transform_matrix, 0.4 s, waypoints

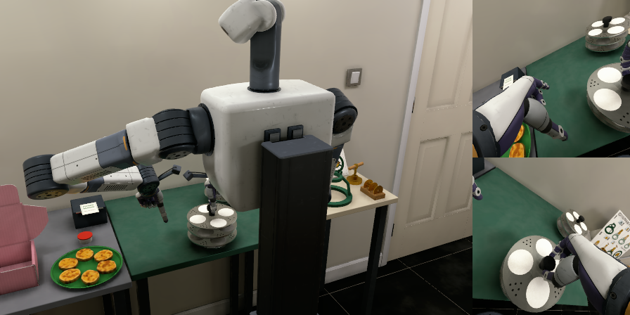R 432 -9 142, 0 0 -100, 97 -24 0, 18, tips 15 24 124, 14 70 125, 6 45 63, -10 42 56, -22 42 51. L 451 173 156, 0 -26 -97, -100 0 0, 71, tips 15 12 123, 16 -106 124, 6 -44 74, -10 -40 66, -22 -39 60. Base. Camera -887 499 937, 84 -38 -39, -41 -91 1
right matrix: 0.240 0.971 -0.002 0.432 0.971 -0.240 -0.002 -0.009 -0.003 -0.001 -1.000 0.142; gripper: 0.018; thumb: 0.015 0.024 0.124; index: 0.014 0.070 0.125; middle: 0.006 0.045 0.063; ring: -0.010 0.042 0.056; little: -0.022 0.042 0.051
left matrix: 0.005 -1.000 -0.001 0.451 -0.966 -0.004 -0.259 0.173 0.259 0.002 -0.966 0.156; gripper: 0.071; thumb: 0.015 0.012 0.123; index: 0.016 -0.106 0.124; middle: 0.006 -0.044 0.074; ring: -0.010 -0.040 0.066; little: -0.022 -0.039 0.060
base: 0.000 0.000 0.000

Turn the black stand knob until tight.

right matrix: -0.285 0.959 -0.004 0.432 0.959 0.285 0.002 -0.009 0.003 -0.003 -1.000 0.142; gripper: 0.029; thumb: 0.015 0.017 0.124; index: 0.015 0.077 0.126; middle: 0.006 0.043 0.069; ring: -0.010 0.040 0.061; little: -0.021 0.041 0.055
left matrix: 0.005 -1.000 -0.001 0.451 -0.966 -0.004 -0.259 0.173 0.259 0.002 -0.966 0.155; thumb: 0.015 0.011 0.123; ring: -0.010 -0.040 0.065; little: -0.021 -0.039 0.060
